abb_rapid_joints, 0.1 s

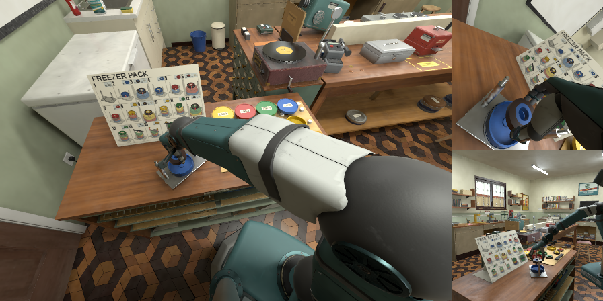R joints -75 13 109 21 0, 187 532 920, 0 0 -100, 26 97 0, 61, tips 15 7 124, 21 83 126, 4 83 125. Torso joints 481. Base. Head 30 56. Camera 2 208 1421, 49 28 -83, 49 -87 0
MoveAbsJ [-74.9,13.2,109.2,20.8,-0.2], vmax, fine, tool0;
g_MoveTo 61.3;
Set_thumb [14.6,6.8,124.2];
Set_index [21.1,82.9,125.7];
Set_middle [4.1,83.3,125.5];
Set_torso [481.0];
Set_base [0.0,0.0,0.0];
Set_head [29.7,55.9];

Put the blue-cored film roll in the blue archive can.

MoveAbsJ [-74.9,15.6,111.9,15.5,-0.2], vmax, fine, tool0;
g_MoveTo 46.8;
Set_thumb [15.6,17.8,124.2];
Set_index [20.9,76.6,125.5];
Set_middle [4.2,79.2,125.0];
